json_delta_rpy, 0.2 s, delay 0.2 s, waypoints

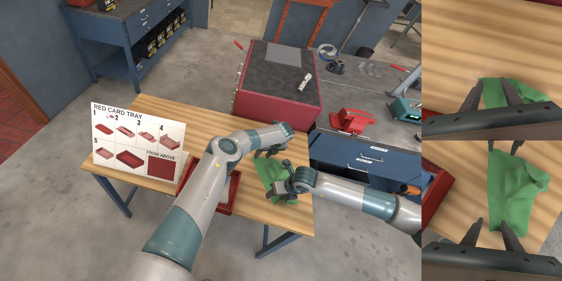R 611 -61 835, 18 8 -98, 39 -92 0, 52. L 810 24 834, 21 8 -97, 38 -93 0, 52. Base. Camera 167 178 1650, 62 12 -78, 29 -95 8

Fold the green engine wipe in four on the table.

{"right": {"position": {"x": 0.8, "y": -17.7, "z": -16.5}, "rotation": {"roll": 0.0, "pitch": 0.1, "yaw": 3.0}}, "left": {"position": {"x": -5.3, "y": -0.4, "z": -18.0}, "rotation": {"roll": -0.8, "pitch": 2.6, "yaw": 2.0}}, "base": {"forward": 0.4, "left": 0.1, "turn_left": 0.0}}
